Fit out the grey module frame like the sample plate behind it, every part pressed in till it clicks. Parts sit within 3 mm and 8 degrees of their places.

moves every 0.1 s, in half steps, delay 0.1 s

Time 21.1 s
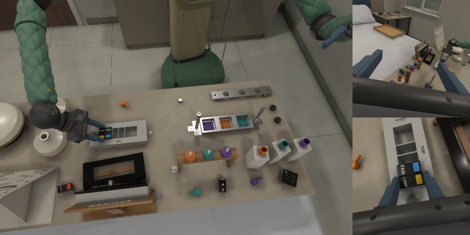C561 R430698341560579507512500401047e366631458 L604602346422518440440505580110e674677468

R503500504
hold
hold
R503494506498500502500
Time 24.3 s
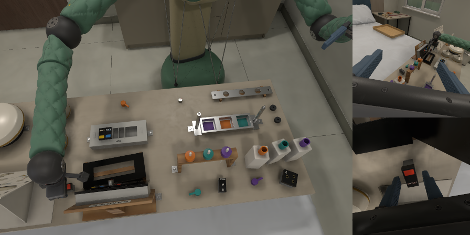C561 R403702290480598494525500403044e398642420 L604602346422518440440505580110e674677468

hold
hold
R502496504500500500460
R502496504500500500460
R502494502500500500460
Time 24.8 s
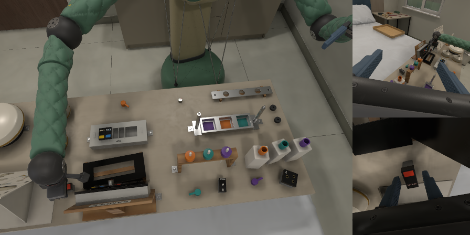C561 R403702290480598495525500403040e399643420 L604602346422518440440505580110e674677468

R502494502500500500471
hold
hold
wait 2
R500476504500508500500
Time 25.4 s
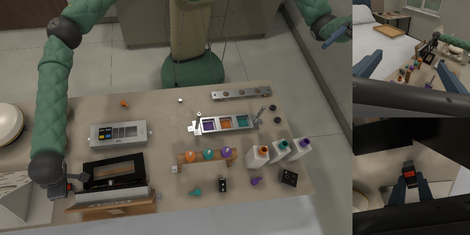C561 R403702290480598495525500403023e399643420 L604602346422518440440505580110e674677468

R502456504500516500500
R507444511500524500500
R512444518500530500500
R517446524500534500500
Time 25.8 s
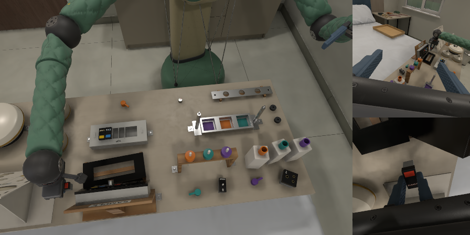C561 R404695291480598497514500401023e399640419 L604602346422518440440505580110e674677468

R524450533500538500500
R529460540500536500500
R533466544500538500500
R537474547500538500500
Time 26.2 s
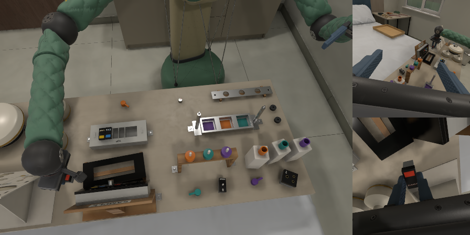C561 R408685297479598502488500401023e396638421 L604602346422518440440505580110e674677468

R539480547500536500500
R538484551500536500500
R536486549500536498500
R540492551500538498500
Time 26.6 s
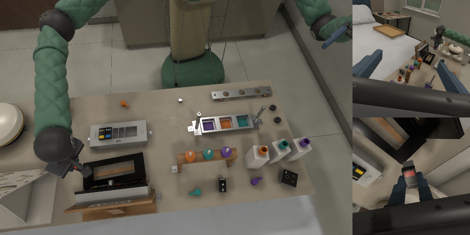C561 R416681307480598507461499408023e392639425 L604602346422518440440505580110e674677468

R540494551502538498500
R540494551500538500500e496498503
R540496549500536500500e496496503
R538496549500536498500e494492503
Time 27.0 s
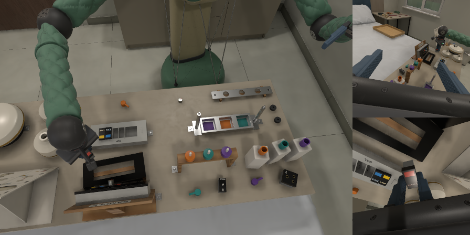C561 R426681318484598513434499425023e387639430 L604602346422518440440505580110e674677468

R540498549500536498500e493494505
R538498549500538500500e498500502
R540500549500538500500
R538502549500536498500
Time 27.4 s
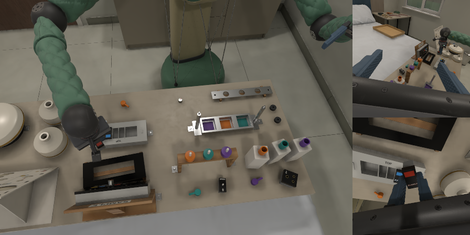C561 R434681327488598516418499443023e384637432 L604602346422518440440505580110e674677468

R540504549500536498500
R539506547500536500500
R539512545502536500500
R532516536500532498500
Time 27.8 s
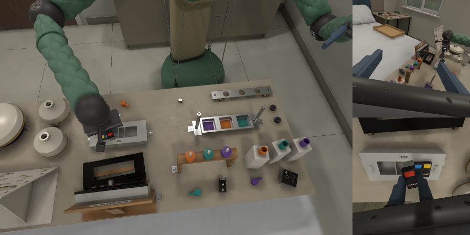C561 R443683338493598519404499471023e381638437 L604602346422518440440505580110e674677468

R523520527500526500500
R514524518500520500500
R507526509500512500500
R502514504
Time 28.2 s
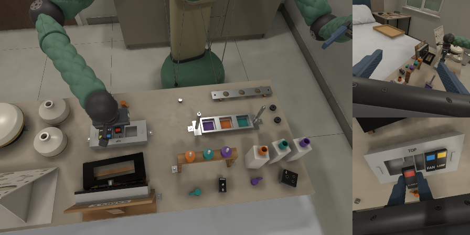C561 R447688343497598520401499487023e380639438 L604602346422518440440505580110e674677468

R500502502500502500500
R500496502
hold
hold
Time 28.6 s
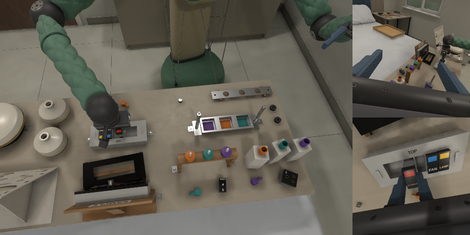C561 R447690343498598520401500490023e380640439 L604602346422518440440505580110e674677468

R500502504
R500510504500498500500
R500518504
R500524504
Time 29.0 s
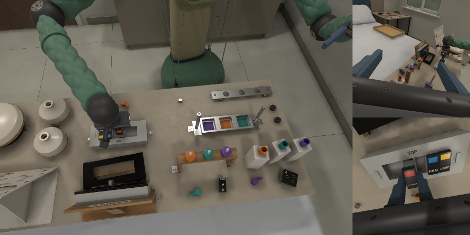C561 R447693343497598521401500489023e380640439 L604602346422518440440505580110e674677468

R502526502
R502532502
R500532500
R502522502
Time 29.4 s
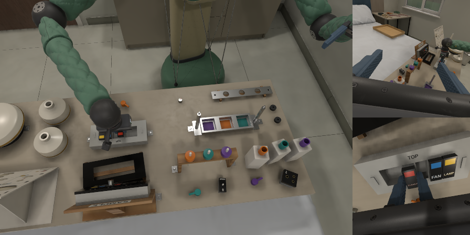C561 R447698344497598521401500489023e380642439 L604602346422518440440505580110e674677468

R502522502
R502526502498500500500
R500528502
R502528502
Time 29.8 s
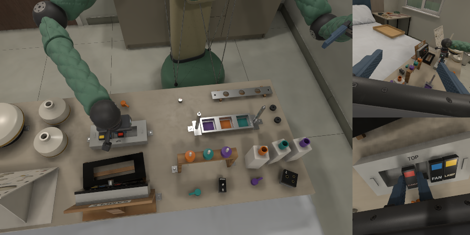C561 R447699344498598521401500489023e381642439 L605602347422518440440505580110e674677468

hold
R502516502
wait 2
R502508504
R502502504498500500510
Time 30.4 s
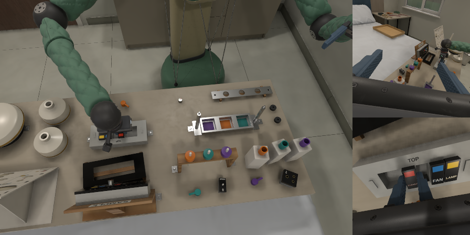C561 R447700344498598521401500489023e381643439 L604602346422518440440505580110e674677468

R501500506498500500508
hold
R503492504
R503486504
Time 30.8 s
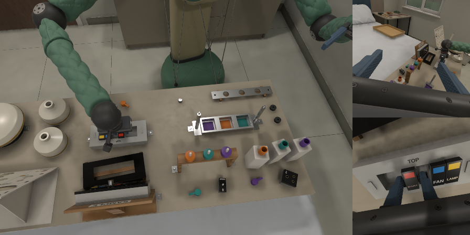C561 R447701344498598520401500489033e380642440 L604603346422518440440505580110e674677468

R502468502
R502444500
R506418499
R512402497500500500537
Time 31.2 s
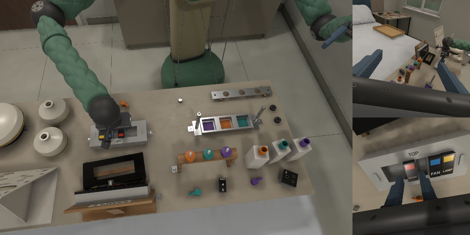C561 R448692344498598520401500489031e380641440 L604602346422518440440505580110e674677468

R523396493
R536400486
R551404478
R564416471
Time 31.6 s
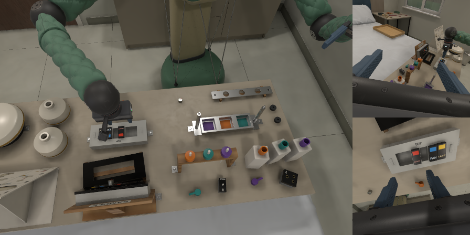C561 R453671341498598520401500489067e383637434 L604602346422518440440505580110e674677468

R577426467e572492424
R583440464e572476424
R590450458e576470425
R590464458500502500500e579476429
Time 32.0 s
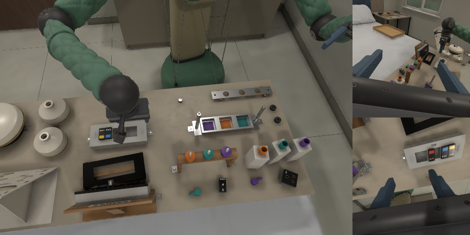C561 R472656331498598520401500489068e398633417 L604602346422518440440505580110e674677468

R587474460494510499500e567472442
R579484463488520499500e552462454
R564488467486528498500e536460468
R554492472484532500500e529460473
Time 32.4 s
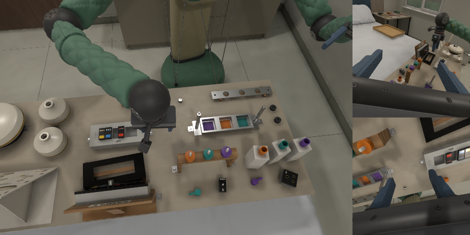C561 R488653323500599516400500499068e407627409 L604603346422518440440505580110e674677468

R550494474482534502500e531476476
R551496474482534502500e539500475
R551498474484532502500
R550500474483534504500
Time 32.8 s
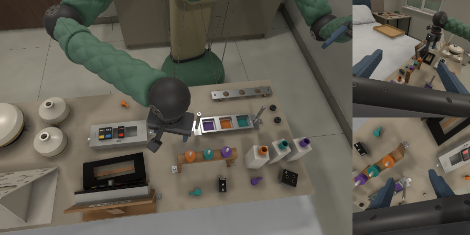C561 R499652317501600503403500524068e411621405 L604602346422518440440505580110e674677468

R550498474483534504500
R547498475483534506500
R549498476483534508500
R549498476485534508500
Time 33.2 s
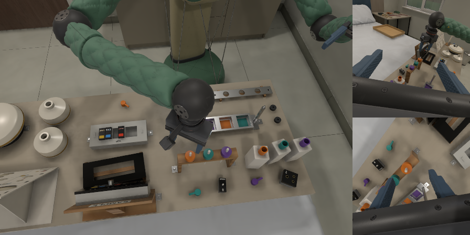C561 R510653310494599491414500551068e422621399 L604602346422518440440505580110e674677468

R547500475485532508500
R545502475487532510500
R545504477486534512500
R545504477486534512500
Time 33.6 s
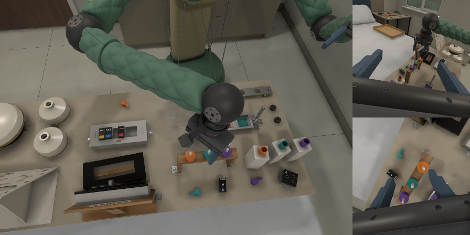C561 R519654304485598484427500568068e430621395 L604602346422518440440505580110e674677468

R545506477488534513500
R545506477488534513500
R545510479490532513500
R543514481490532515500
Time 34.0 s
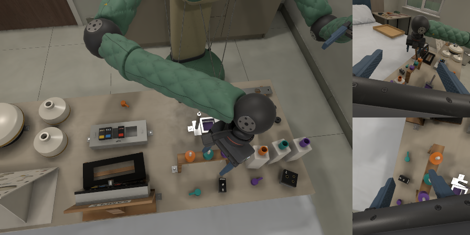C561 R528656298472594482447501585068e445621390 L604602346422518440440505580110e674677468

R540518483492534515500e595484479
R538522486494534515500e597464479
R534524486494534515500e605466480
R531532490494534517500e608482487
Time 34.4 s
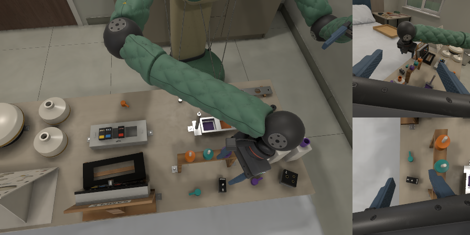C561 R537661294457589487470500595068e461617385 L604602346422518440440505580110e674677468

R523538495494532515500e602496490
R514544498496532516500e599510496
R504554502498530516500e595532499
R499566506498526514500
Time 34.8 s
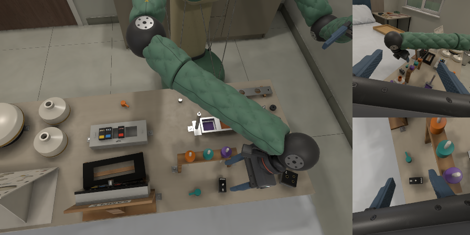C561 R541672292443582498497500600068e482615383 L605602346422518440440505580110e674677468

R497574506499516508500
R498572502500506502500
R498558502
R500540504
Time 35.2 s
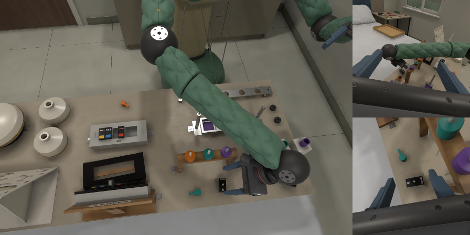C561 R541688292440580502505500600068e488623384 L605602346422518440440505580110e674677468

R500522504
hold
hold
hold
R496516502500502500500
